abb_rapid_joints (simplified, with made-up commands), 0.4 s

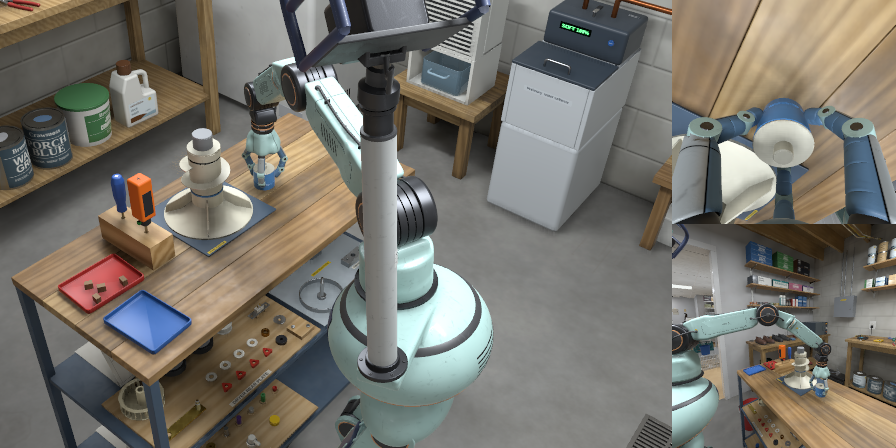R joints 40 67 57 4 52 148, 495 -427 816, 0 0 -100, -98 17 0, 51, tips 0 -35 146, 29 17 146, -28 16 146. Torso joints 311. Base. Camera -331 1098 2045, 29 -72 -63, -92 -40 3
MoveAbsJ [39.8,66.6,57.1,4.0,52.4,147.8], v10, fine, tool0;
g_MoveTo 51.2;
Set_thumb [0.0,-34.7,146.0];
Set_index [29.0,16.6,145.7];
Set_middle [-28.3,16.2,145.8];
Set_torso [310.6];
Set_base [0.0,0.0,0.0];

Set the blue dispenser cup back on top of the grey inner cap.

MoveAbsJ [38.3,57.7,62.1,3.7,56.1,149.6], v200, fine, tool0;
g_MoveTo 35.6;
Set_thumb [0.0,-19.7,141.3];
Set_index [10.2,6.4,138.1];
Set_middle [-8.6,6.0,137.8];
Set_base [0.0,0.1,0.0];
